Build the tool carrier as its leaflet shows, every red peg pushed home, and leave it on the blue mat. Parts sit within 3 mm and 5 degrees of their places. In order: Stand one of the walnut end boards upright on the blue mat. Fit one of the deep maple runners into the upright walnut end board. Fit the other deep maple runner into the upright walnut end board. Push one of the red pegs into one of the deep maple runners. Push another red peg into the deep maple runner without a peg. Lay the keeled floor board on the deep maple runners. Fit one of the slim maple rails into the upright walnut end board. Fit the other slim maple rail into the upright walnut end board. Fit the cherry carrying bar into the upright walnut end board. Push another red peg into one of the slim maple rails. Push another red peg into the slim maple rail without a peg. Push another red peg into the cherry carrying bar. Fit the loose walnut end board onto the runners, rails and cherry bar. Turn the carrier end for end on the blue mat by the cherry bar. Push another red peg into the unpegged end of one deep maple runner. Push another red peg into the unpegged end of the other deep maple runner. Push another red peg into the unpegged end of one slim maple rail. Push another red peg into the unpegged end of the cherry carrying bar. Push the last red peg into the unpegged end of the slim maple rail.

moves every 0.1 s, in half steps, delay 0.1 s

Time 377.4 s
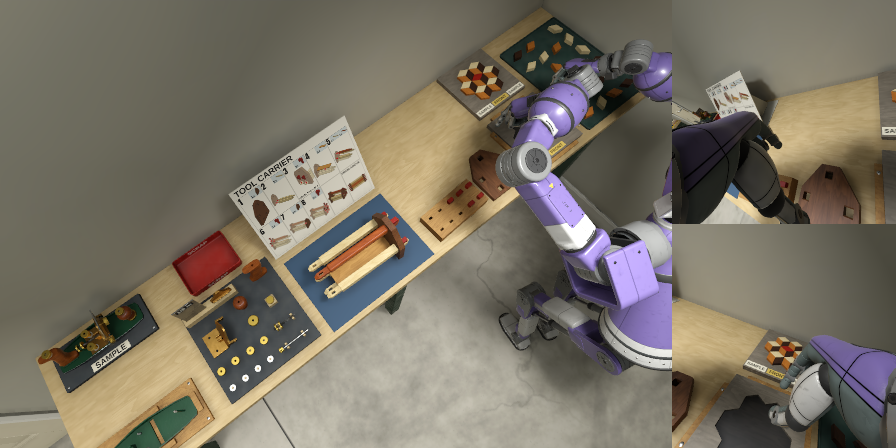C569 R654787473475595481440500580014t515526624i515568626m506543574r490540566e744776438 L613777437500600492599498483060t515504624i515402625m506456574r490460566e593728376

B503489500
B502491500
B502493500
B501495500
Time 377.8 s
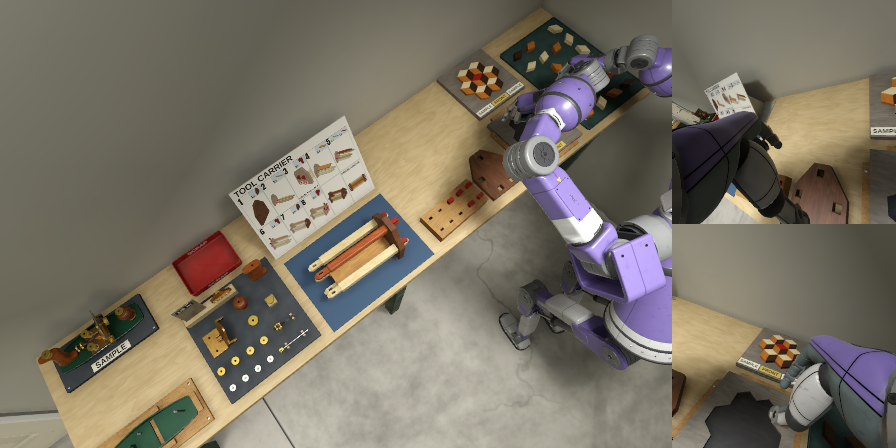C569 R658787476475595481440500580014t515526624i515568626m506543574r490540566e748776441 L617777440500600492599498483060t515504624i515402625m506456574r490460566e597728379

hold
hold
hold
hold
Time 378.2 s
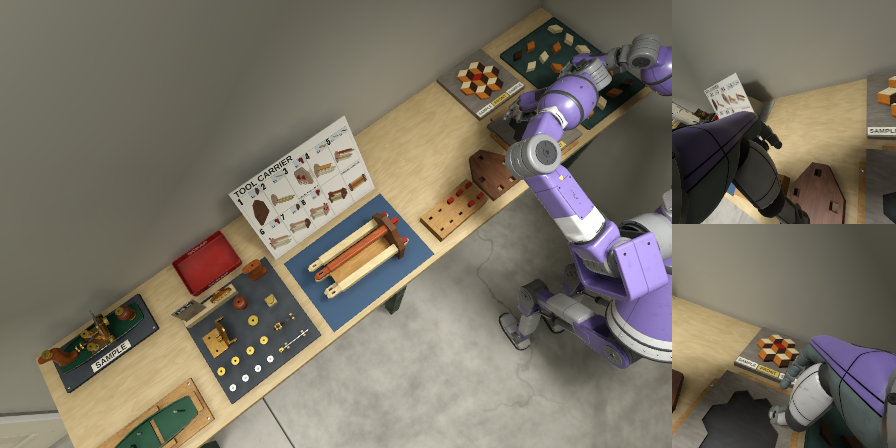C569 R660787477475595481440500580014t515526624i515568626m506543574r490540566e749776442 L618777441500600492599499483060t515504624i515402625m506456574r490460566e598728380

hold
L497518496498490500500e505498503
L493536493496478499500e511494507
L488560490494464499500e518498516
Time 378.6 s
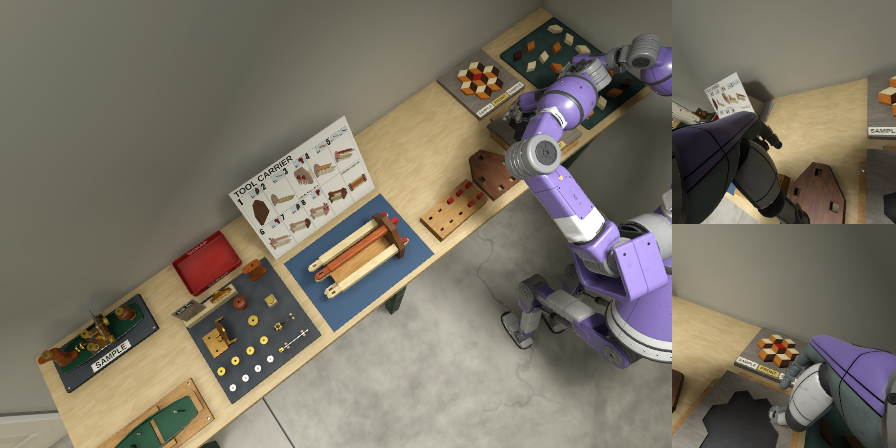C569 R659787477475595481440500580014t515526624i515568626m506543574r490540566e749776442 L618778440500600491599498485060t515504624i515402625m506456574r490460566e598727380

L484576486490456499500e521502519
L479586483490448499500e518518526
L479590481490446497500e510536529
L479594481490444497500
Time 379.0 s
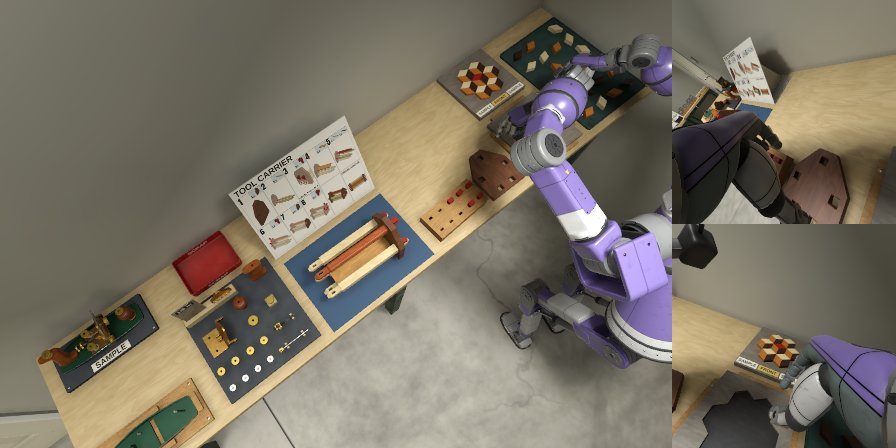C569 R659787477475595481440500580014t515526624i515568626m506543574r490540566e749776442 L616791438504599487599498510060t515504624i515402625m506456574r490460566e602728384

L479594481490444497500
L481594482490450499500
L484588486490458499500
L491572491494474499500
